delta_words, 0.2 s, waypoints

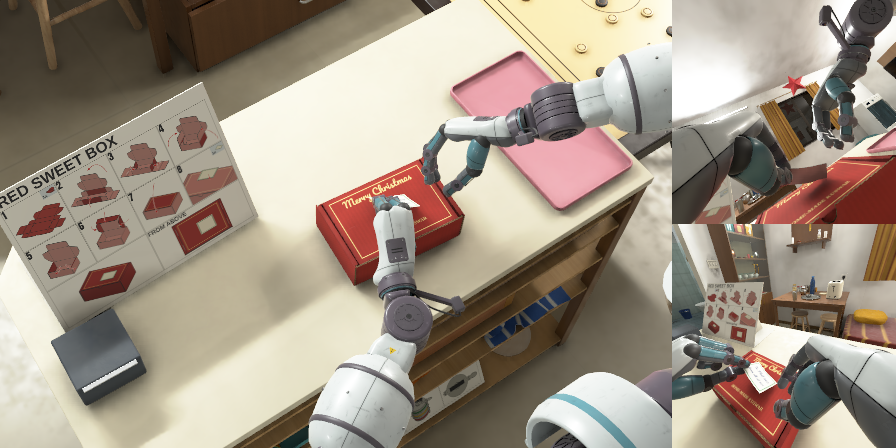R 207 1498 977, -38 82 -43, -75 0 66, 18, tips 21 39 153, 30 78 154, 5 78 154. L 102 1496 916, -16 57 81, 11 82 -56, 0, tips 22 -50 153, 25 -65 155, 8 -56 78. Base. Camera 1627, 1 86 51, 100 -1 0

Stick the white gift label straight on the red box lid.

R right 0 tipaway 0 open 2t500498500i500501500m500501500 L down 15 near 1 tipnear 6 tipright 1t506489496i502511496m500500500 B500500500
